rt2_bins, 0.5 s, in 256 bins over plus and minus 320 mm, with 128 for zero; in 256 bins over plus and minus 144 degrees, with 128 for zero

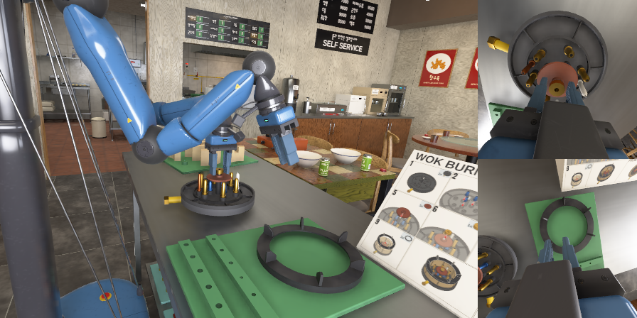R 505 -478 1054, 34 -21 -91, -4 -98 21, 22. L 452 -190 936, -1 0 -100, 100 7 -1, 39. Base. Camera 92 -998 1226, 45 85 -27, 89 -45 7

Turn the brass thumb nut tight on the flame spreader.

0 128 128 128 128 128 128 195 128 128 128 128 128 146 189 128 128 128
